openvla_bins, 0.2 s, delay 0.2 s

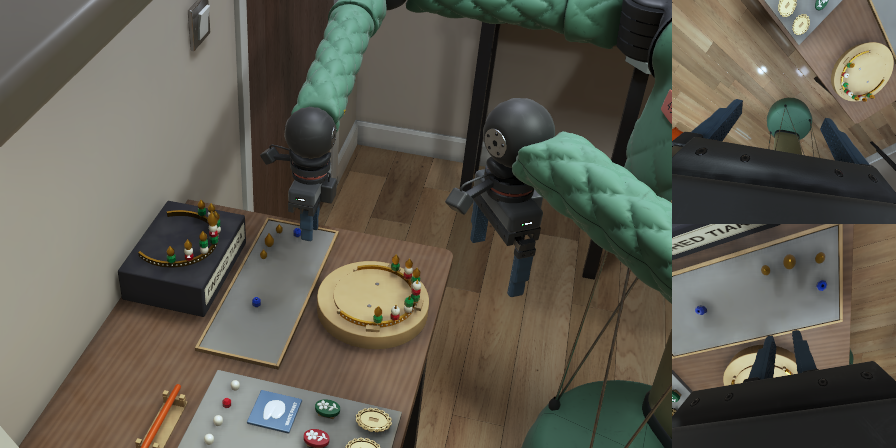R -48 8 1701, -2 79 62, 27 -59 76, 24. L 224 50 1289, -3 79 62, -31 -59 74, 110. Base. Camera 1948, 3 -79 -62

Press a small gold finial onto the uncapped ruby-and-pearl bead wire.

111 121 156 128 126 128 57 128 128 128 128 128 128 255 128 128 128
